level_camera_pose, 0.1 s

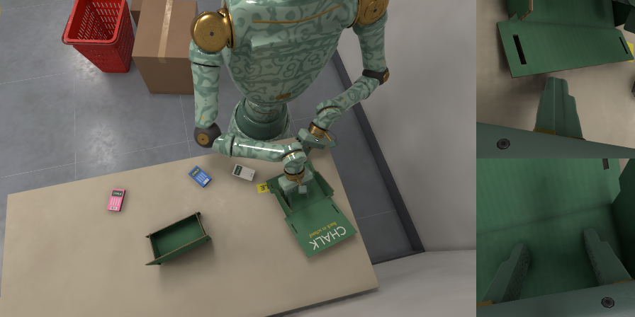R 236 991 213, 24 83 -50, -91 1 -42, 58. L 253 988 365, -37 71 -60, -88 -48 -3, 0. Base. Camera 1010, 1 94 35, 100 -1 0
R559748303524583450409501458058 L563747341463571440412452497000 B500500500

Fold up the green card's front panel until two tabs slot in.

R559750303524584451409501458058 L565745339463571440412452497000
